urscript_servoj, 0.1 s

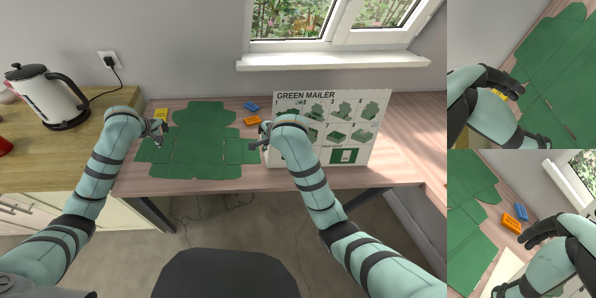R joints 35 12 -20 115 42 -118 68, 509 -100 977, 16 1 -99, 98 8 16, 62, tips 13 3 104, 18 76 106, 3 77 105. L joints 26 32 -6 116 59 -108 58, 511 262 962, 9 -1 -100, -100 2 -9, 61, tips 13 -3 104, 18 -76 105, 4 -77 105. Torso joints 283. Base. Head 4 46. Camera 116 6 1406, 63 5 -78, 7 -100 -1
servoj([0.6046, 0.2078, -0.3563, 2.0130, 0.7274, -2.0527, 1.1832]) # right
rq_move(60) # right
set_thumb([0.013, 0.003, 0.104]) # right
set_index([0.018, 0.076, 0.106]) # right
set_middle([0.003, 0.077, 0.105]) # right
servoj([0.4603, 0.5579, -0.0972, 2.0183, 1.0222, -1.8933, 1.0181]) # left
rq_move(61) # left
set_thumb([0.013, -0.003, 0.104]) # left
set_index([0.018, -0.076, 0.105]) # left
set_middle([0.004, -0.077, 0.105]) # left
set_torso([0.283])
set_base([0.000, 0.000, 0.0000])
set_head([0.0730, 0.8070])

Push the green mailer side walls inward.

servoj([0.6353, 0.2383, -0.4335, 1.9307, 0.6402, -1.8667, 1.1546]) # right
rq_move(88) # right
set_thumb([0.013, 0.008, 0.104]) # right
set_index([0.018, 0.072, 0.106]) # right
set_middle([0.004, 0.072, 0.105]) # right
servoj([0.4445, 0.5793, -0.0847, 1.9347, 0.9584, -1.7230, 0.8897]) # left
rq_move(89) # left
set_thumb([0.013, -0.008, 0.104]) # left
set_index([0.018, -0.072, 0.105]) # left
set_middle([0.004, -0.072, 0.105]) # left
